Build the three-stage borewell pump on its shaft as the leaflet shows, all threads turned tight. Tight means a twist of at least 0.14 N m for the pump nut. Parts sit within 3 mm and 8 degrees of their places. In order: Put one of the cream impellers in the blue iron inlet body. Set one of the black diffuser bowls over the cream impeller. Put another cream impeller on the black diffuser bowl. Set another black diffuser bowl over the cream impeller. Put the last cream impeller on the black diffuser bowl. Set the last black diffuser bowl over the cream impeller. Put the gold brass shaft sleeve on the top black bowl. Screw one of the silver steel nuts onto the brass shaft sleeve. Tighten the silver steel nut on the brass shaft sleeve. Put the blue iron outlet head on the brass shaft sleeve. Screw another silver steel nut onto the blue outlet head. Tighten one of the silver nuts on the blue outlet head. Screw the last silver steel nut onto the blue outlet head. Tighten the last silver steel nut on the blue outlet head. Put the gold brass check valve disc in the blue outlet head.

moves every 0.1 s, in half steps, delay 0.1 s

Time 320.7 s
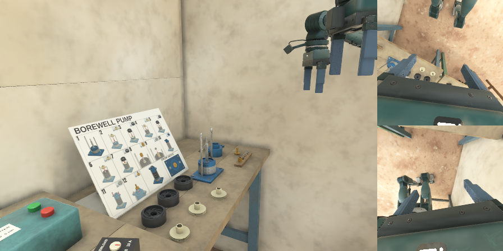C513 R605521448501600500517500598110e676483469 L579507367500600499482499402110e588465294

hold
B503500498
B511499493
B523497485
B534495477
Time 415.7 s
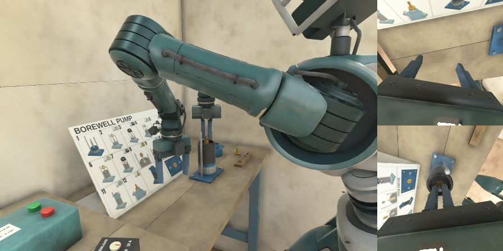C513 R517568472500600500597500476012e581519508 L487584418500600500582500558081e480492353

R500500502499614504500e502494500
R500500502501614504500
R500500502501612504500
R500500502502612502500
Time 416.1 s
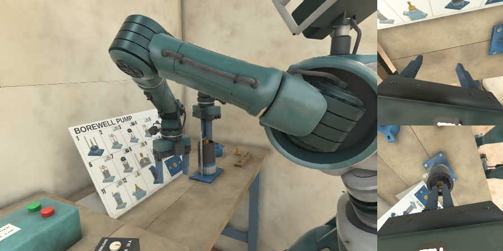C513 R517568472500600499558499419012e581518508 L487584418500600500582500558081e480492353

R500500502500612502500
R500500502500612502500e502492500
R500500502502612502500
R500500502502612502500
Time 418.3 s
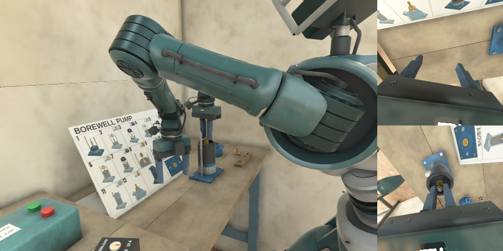C513 R517568472500600500426500567019e581516508 L487584418500600500582500558081e480492353

R500500500500492500500
R500500500500454500500
R500500500498414498500
R500500500500394498500
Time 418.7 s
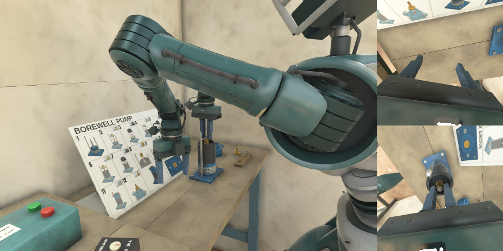C513 R517568472500600500417500556019e581516508 L487584418500600500582500558081e480492353

R500500500500390498500
R502500500500390498500e502494500
R500500500500388498500
R500500500500388498500
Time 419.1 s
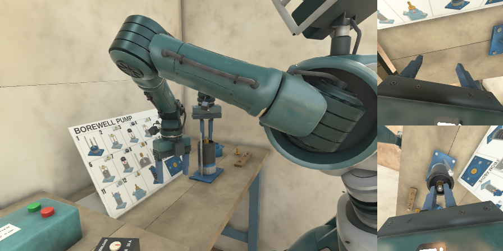C513 R517568472500600500402500482019e581517508 L487584418500600500582500558081e480492353

R500500500500388498500
R500500500500390498500
R500500500500390498500
R500500500500388498500
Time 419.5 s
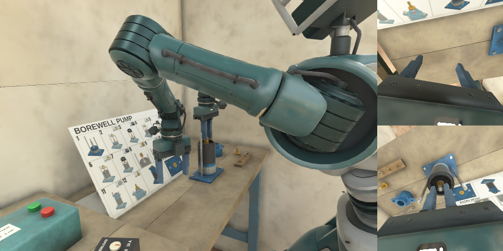C513 R517568472500600500445500416019e581517508 L487584418500600500582500558081e480492353

R500500500500388498500
R500500500500390498500
R500500500500390498500
R500500500500388498500
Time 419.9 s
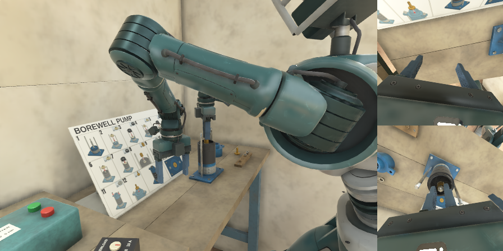C513 R517568472500600500522500402019e581518508 L487584418500600500582500558081e480492353

R500500500500388498500e500498500
R500500500500390498500
R500500500500390498500
R500500500500388498500
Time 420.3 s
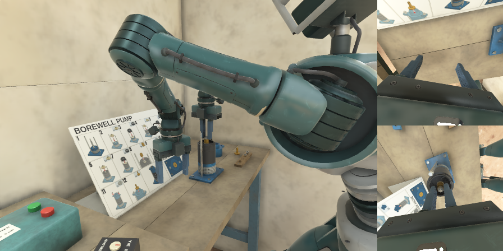C513 R517568472500600500590500457019e581519508 L487584418500600500582500558081e480492353

R500500500500388498500
R500500500500388498500
R500500500500390498500
R500500500500390498500
